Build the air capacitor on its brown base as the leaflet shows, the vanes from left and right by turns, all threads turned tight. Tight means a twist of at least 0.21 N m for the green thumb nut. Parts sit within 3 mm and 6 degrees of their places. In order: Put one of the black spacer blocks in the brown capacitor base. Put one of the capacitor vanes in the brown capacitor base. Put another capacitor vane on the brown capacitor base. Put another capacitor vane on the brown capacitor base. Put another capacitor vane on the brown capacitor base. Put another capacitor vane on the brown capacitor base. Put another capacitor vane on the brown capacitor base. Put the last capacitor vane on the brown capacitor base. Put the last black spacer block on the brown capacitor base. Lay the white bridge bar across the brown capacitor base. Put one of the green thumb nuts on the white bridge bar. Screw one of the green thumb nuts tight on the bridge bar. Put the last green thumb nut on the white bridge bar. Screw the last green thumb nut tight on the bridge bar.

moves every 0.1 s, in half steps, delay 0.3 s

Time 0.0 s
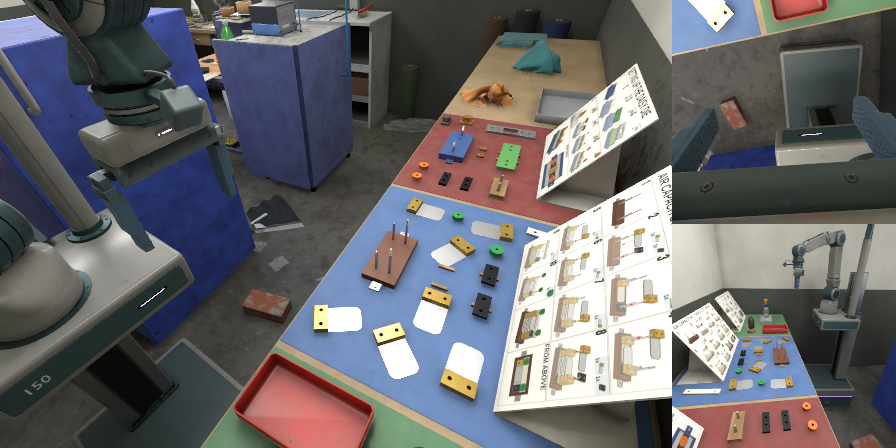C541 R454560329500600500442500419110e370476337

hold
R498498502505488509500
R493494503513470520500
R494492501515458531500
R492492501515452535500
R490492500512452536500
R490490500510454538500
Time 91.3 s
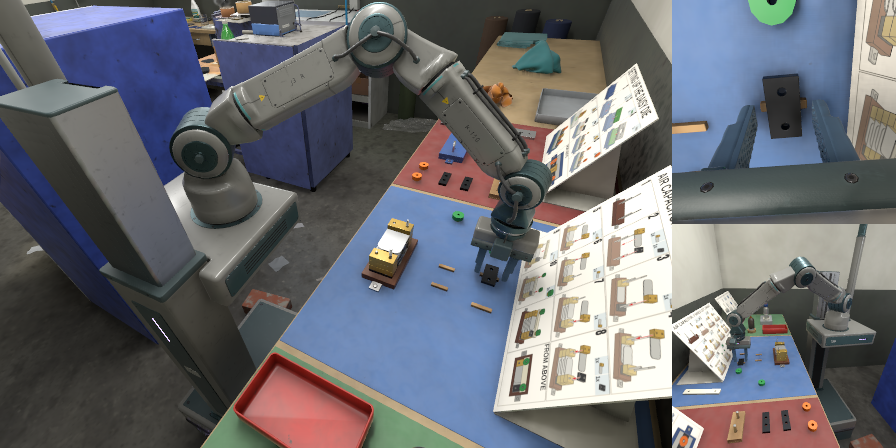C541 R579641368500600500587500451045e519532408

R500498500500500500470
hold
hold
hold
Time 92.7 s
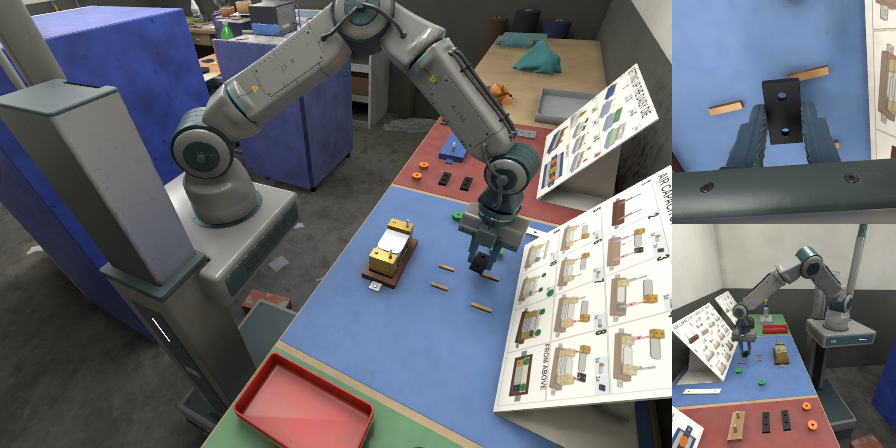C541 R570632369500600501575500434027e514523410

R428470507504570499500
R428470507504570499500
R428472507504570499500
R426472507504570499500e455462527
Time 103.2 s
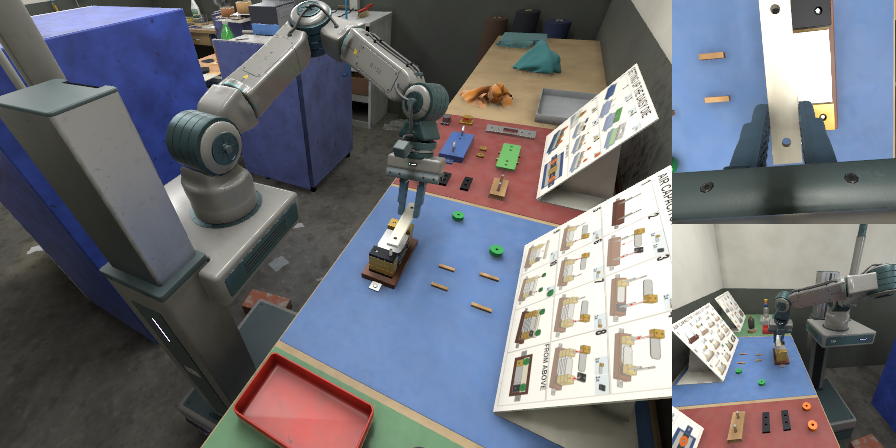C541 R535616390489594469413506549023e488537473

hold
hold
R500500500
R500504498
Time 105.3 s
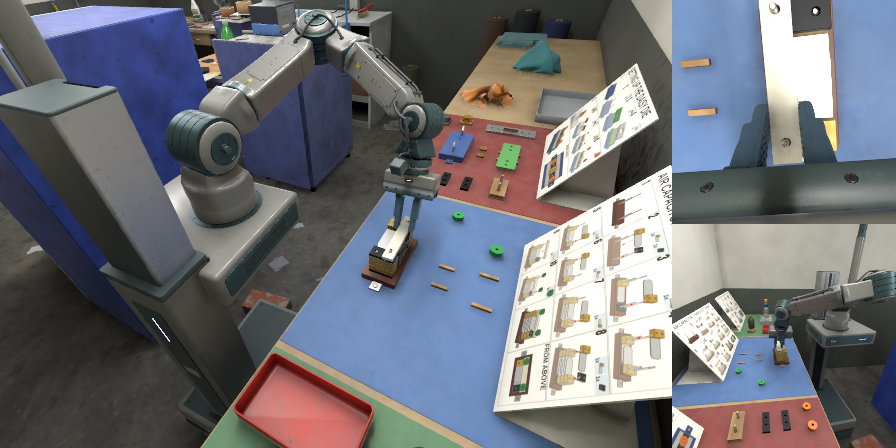C541 R534624388486594468413504549023e491542473

R502502502
hold
hold
R500500500502500500515
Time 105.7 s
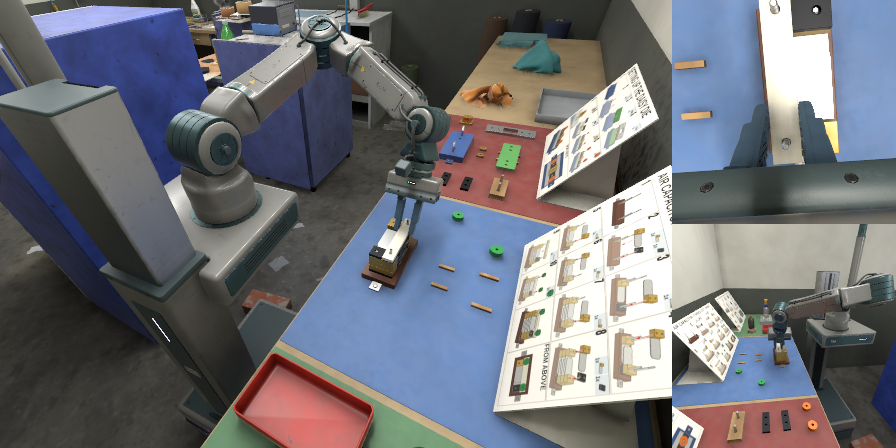C541 R534625388481593467413500550023e492544473

hold
hold
hold
R502478502
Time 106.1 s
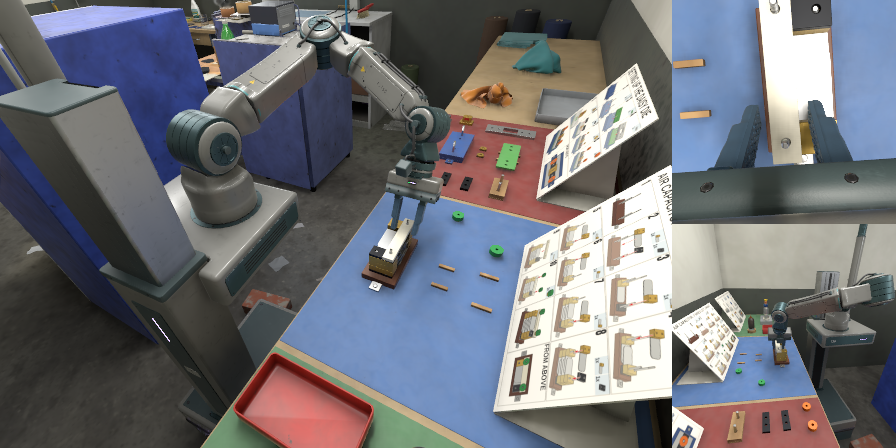C541 R534626389481593468413499549038e492544473

R509458506502500498500
R538460526514500490500e498466486
R569480549529496484506e509458471
R589510563537480482500e521456457
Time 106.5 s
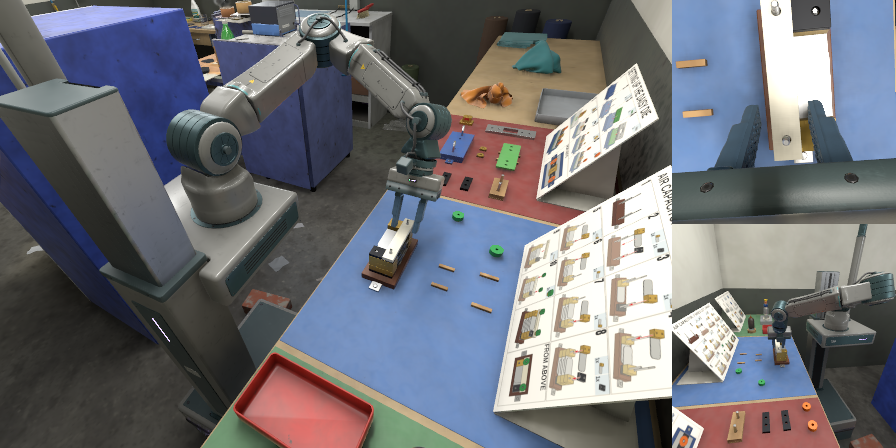C541 R534623389481593468413499549038e492543472

R595534566539462482500e530464450
R595546568532442487500e535486455
R593550565521428493500e538510464
R589550563511422498500e539528472
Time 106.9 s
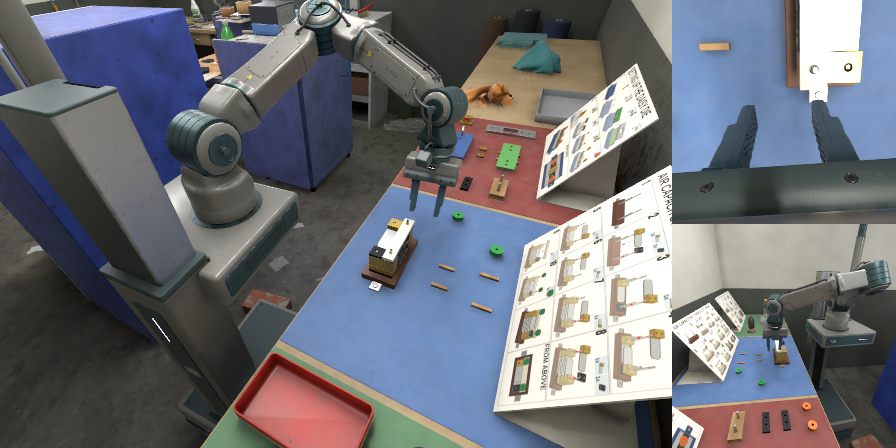C541 R549621400494599487409499541044e493535467

R584546556504426499500e536538479
R566536545502450500500
R546526532500476500500
R524516516
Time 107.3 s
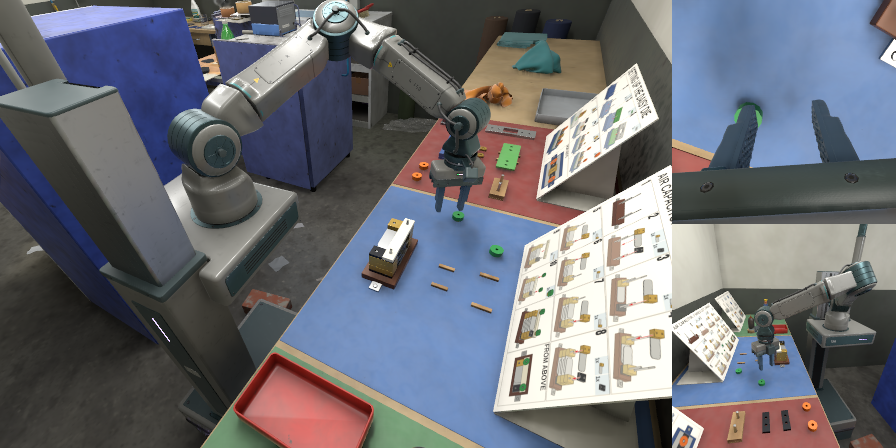C541 R568631413500600500400500491044e501536459

R507506505500498498500
hold
hold
R498518500
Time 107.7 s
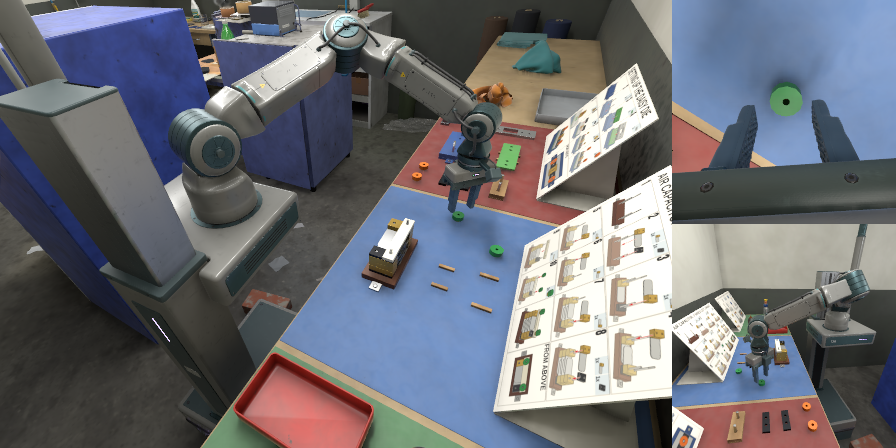C541 R577636419500600500403500474044e506542457

R496534497
R496538497
R498530500
R500516500
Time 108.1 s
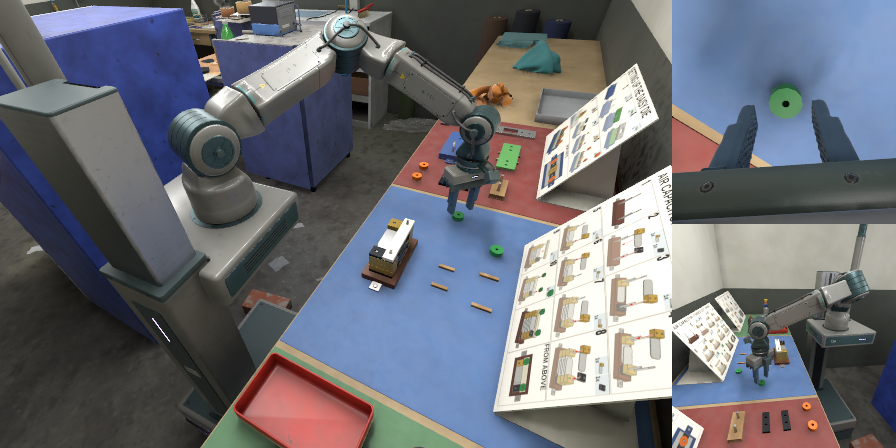C541 R576638419500600500403500474044e506543457

R500506500
hold
R500500502500500500471
hold
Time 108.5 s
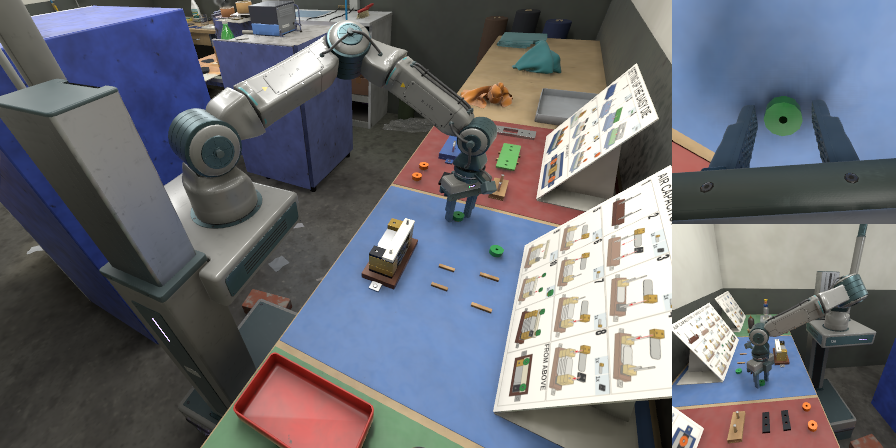C541 R576643418500600500403500474044e507546457

R500500500
hold
hold
hold
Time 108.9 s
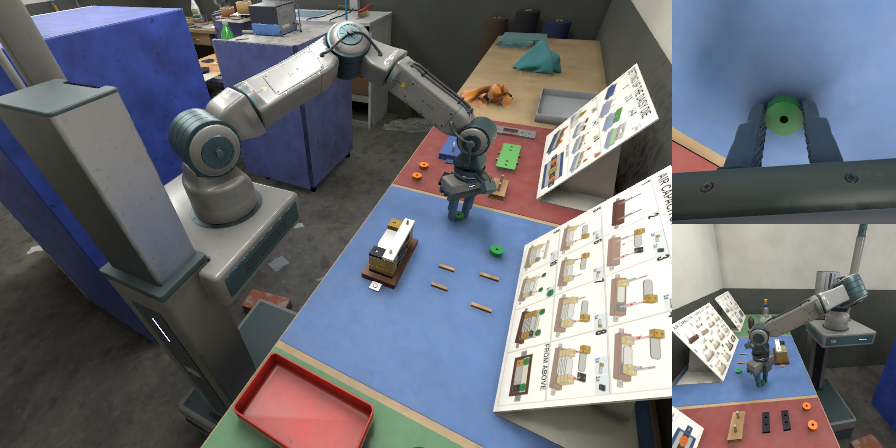C541 R576643418500600500404500474029e507546457

R496476497
R489450492500496500500e485470506
R461434476500478500500
R432432457500458500500
R413430446500442500500
R408434443500434502500
